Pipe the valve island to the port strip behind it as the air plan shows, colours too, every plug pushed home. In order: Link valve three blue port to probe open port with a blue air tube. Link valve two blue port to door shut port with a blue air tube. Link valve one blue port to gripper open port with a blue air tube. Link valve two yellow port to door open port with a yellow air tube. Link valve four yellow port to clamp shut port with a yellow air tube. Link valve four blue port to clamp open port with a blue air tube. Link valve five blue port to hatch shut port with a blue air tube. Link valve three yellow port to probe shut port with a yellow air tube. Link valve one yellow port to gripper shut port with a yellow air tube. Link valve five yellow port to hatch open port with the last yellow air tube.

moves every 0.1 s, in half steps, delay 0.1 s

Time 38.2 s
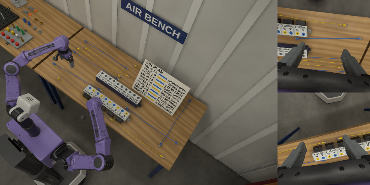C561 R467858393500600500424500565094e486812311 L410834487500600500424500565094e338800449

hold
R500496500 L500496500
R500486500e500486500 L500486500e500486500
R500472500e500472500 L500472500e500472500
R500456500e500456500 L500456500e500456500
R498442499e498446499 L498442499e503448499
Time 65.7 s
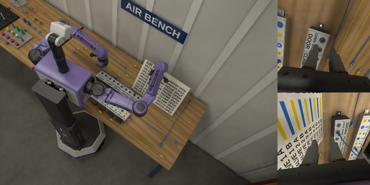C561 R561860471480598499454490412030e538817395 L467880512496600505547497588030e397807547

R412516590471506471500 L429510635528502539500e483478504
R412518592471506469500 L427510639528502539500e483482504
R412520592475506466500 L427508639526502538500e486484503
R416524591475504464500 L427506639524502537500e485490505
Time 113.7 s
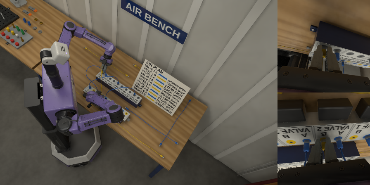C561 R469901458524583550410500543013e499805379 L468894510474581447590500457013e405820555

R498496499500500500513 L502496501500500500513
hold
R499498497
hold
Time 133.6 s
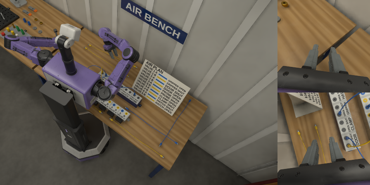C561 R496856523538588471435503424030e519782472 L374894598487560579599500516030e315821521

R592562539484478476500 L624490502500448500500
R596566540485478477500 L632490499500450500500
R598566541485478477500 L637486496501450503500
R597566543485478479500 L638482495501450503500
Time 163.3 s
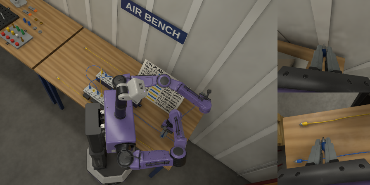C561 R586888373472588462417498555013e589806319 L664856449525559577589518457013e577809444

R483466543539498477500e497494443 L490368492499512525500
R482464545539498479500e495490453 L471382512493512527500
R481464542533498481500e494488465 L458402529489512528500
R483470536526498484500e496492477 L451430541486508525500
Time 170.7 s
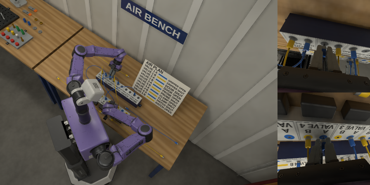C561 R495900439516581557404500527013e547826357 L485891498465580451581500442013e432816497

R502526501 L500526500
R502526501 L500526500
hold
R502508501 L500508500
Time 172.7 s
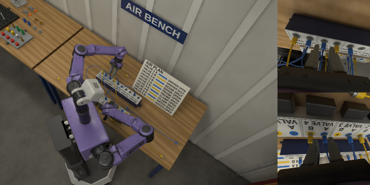C561 R495894435516581556404501526026e549821355 L488885501466582454583502444026e432814497

R565464423472484484504e531436439 L536394475534470507504
R584484419466482482500e528446434 L535398460534468507500
R597502418462480481500e529456428 L534406447534466507500
R609512416461480480500e524466428 L534410436534466507500
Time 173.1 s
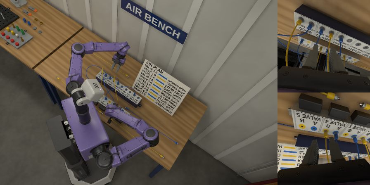C561 R504886423518587546402511517030e554811346 L494867499470588464590514459030e430810497

R617518417459480479500e523474427 L533416429534464507500
R622520420459478479500e516476433 L532420425534466507500
R626522421459478479500e512482438 L532426420534466507500
R631522425459478479500e510486442 L531430416534466507500
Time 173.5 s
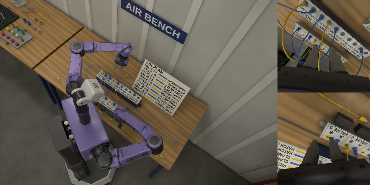C561 R522888410524593529403525502030e558806334 L499853488473593476595523482030e431805496

R634520428459478479500e507490449 L530440413536466506500
R637518432459478479500e507494455 L527448410536466506500
R639514437459480479500e505492461 L526460407536468508500
R641508444460480482500e503496471 L526470407536468508500
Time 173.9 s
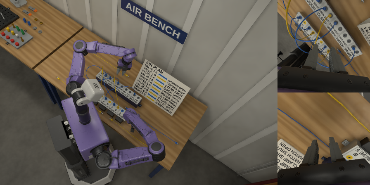C561 R543892398532594511408534483030e560805324 L504842474472596491596528506030e438800495

R640502450459480484500e502498479 L525486409538470508500
R639498454461480484500e501500487 L527502412538470508500
R635494457460480486500e500500494 L524520417539472509500
R628492459460482486500e500502500 L524536423539472511500
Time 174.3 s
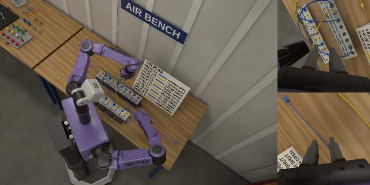C561 R566892390541591495414537464030e560804320 L509839459468595506591529529030e451794491

R621488460459482488500 L525552432539474511500e598490455
R615486460459482490500 L523568442541474512500e597498450
R609486457459480490500 L524582451541476512500
R604486455459480490500 L524592460541476512500
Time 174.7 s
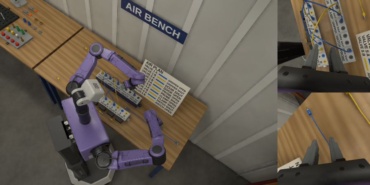C561 R587891383548585479421532448030e560805320 L513846447460589522584526549030e467792484

R599488456459480490500 L526600467541478512500
R596490454458482492500e500514515 L524608473540478514500
R589494454458482492500e502520518 L523616479540478514500
R585498454458482492500e502524516 L523622481541478512500e582566423
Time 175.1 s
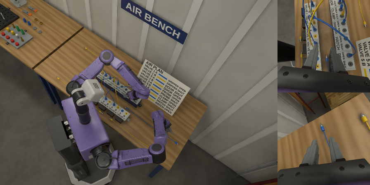C561 R603889376555576466429521433030e560806323 L517862441449578536574519564030e483798474

R577506458459482490534e501526520 L521626485541478512500e576570416
R567520462461482491500e499530523 L518626488539480511500
R550534471469484492500e500538526 L514616493533482509500
R533546481477488493500e499540525 L509600495524486505500
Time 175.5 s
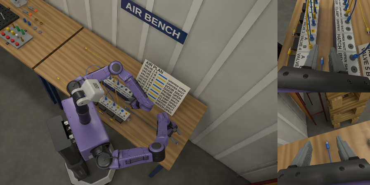C561 R617890369562564455437507423064e560810326 L521882438438564545564508577030e497809461

R518550492487492495500e499542519 L504580500514492501500
R508548497493496497500 L500564500506496500500
R503536499 L499544502503498499500
R500522500
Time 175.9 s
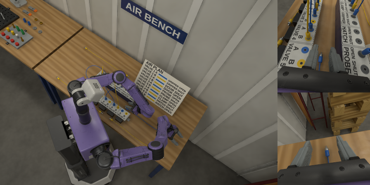C561 R621898366566557452441500419064e560818330 L522898437433557548559500581030e501822452

L500510500
hold
hold
hold
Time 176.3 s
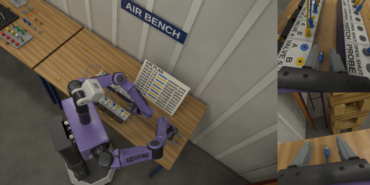C561 R621900366566557452441500419064e560818330 L522900437433557548558500581030e501823452

R497518501500498500466 L497518501497498497493
R496536500 L497538501494494493500
R493550501 L497552501494494493500
R495552502 L497552501496496494500
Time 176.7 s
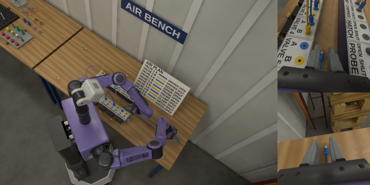C561 R621904366567557452442500419030e559821332 L521905438434560545557500582023e500827454

R497546501 L497546501
R498538499 L498538499
R498524499 L500524500
hold
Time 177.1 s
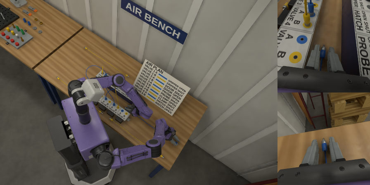C561 R620911367567557452442500419030e558824334 L521911438434561544556500583023e500831453

hold
R500502500500500500470 L500504500498500499477
hold
hold
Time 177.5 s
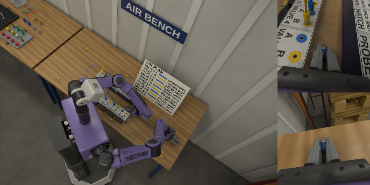C561 R620911367567557452442500419013e558825335 L521911438434561544556500583013e500832453

hold
L500502500500500500500
R502492501e502496490 L500492500
R502482501e503488486 L500482500
R502472501e505486487 L500472500
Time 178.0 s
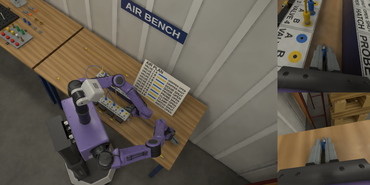C561 R620911367567557452442500418013e558825334 L521911438434561544556500583013e500831454

R500468500 L498470499
R498476499500500500500 L498478499
hold
L500496500
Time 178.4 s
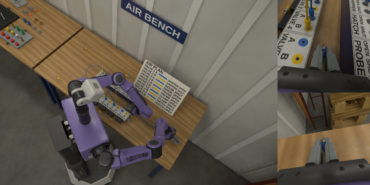C561 R620907367567557453442500418013e559823332 L521907438435561544556500583013e500829455

hold
hold
hold
R500496500 L500496500
R500476500501500503500 L501476498499500497500
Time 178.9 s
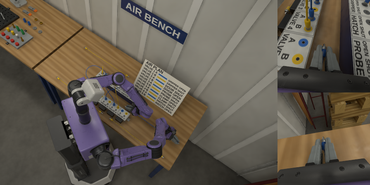C561 R620907367567557453442500418013e559822332 L521907438434561544556500583013e500828455

R497450501502498505500 L504450495496500494500
R497418497506496511500 L507420481493500486500
R495398491512492520500e510424431 L510400465487502480500
R498388484516488526500e505420405 L512390442479508477500
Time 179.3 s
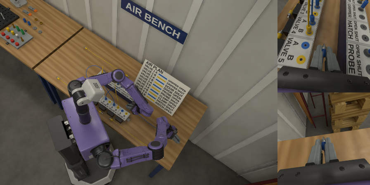C561 R620898367566561455444499417013e560817329 L522898436438566542556500583013e499824458

R498386478520486530500e499430388 L513390423475514477500
R497390475520484532500e491440387 L513394408476518480500
R493394476520484532500 L510400399477520482500
R484398485520484532500 L507406391481518484500
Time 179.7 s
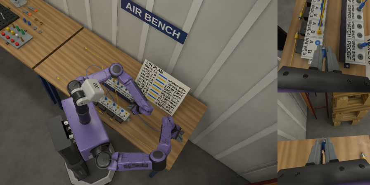C561 R619878363556577469452500413013e560803308 L525878422452580537564503577013e497812461

R474400494518486531500 L502412387483514484500
R464408509516488530500 L498422385484506485500
R457418522516490530500e487474473 L492434389487500484500
R453438533513492531500e493482491 L493452405488494482500
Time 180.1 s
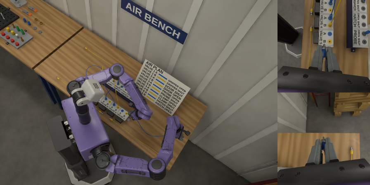C561 R615864362546586479458501409013e557797300 L525866405460586533568504573013e499808457

R454454540512494530500 L494470424488492480500
R466474532508496523500 L498484452491492484500
L498494478495496491500
L499498493
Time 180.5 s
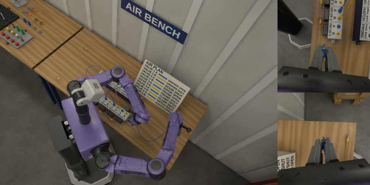C561 R609857368533593486461500408013e556795300 L524861393468591526566501575013e501809452

hold
hold
hold
B500500503
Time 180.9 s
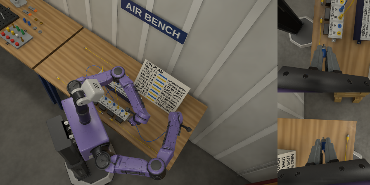C561 R608857368532594487461500408013e556794300 L524861393469591526565501576013e501810452

B499500512
B498500528
R499498504 B497500544
R497498507 B496500557
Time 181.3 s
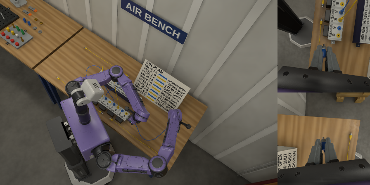C561 R607857376532594489465501406013e558794303 L522861396467591525562501579013e498810454

L498500506 B495500566
B495500573
L497500501 B495500576
B495500575
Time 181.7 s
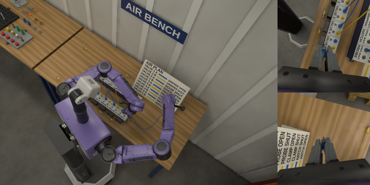C561 R598857411534594496487500401013e566794331 L510861411463591517543501590013e472810462

R500500500 B495500570
B496500563
B497500552
B497500538
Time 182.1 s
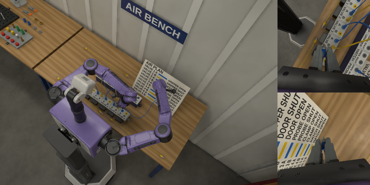C561 R586857435535594501504500400013e568794348 L500861421461591510527501596013e456810465

R501500496 B498500522
hold
R503498493 L504498495
R503500497 L503500497
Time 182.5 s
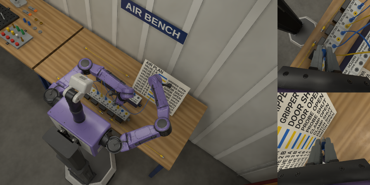C561 R581857442535594503509500400013e568794357 L496861423460591508522501598013e447810465

hold
hold
hold
hold
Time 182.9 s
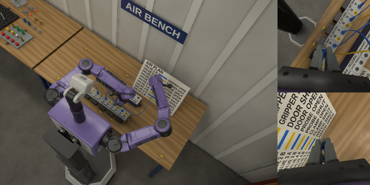C561 R582857442534594503509500400013e569794357 L496861423460591508522501598013e448810464

hold
hold
hold
R492512514501500509500 L498494506497500490500
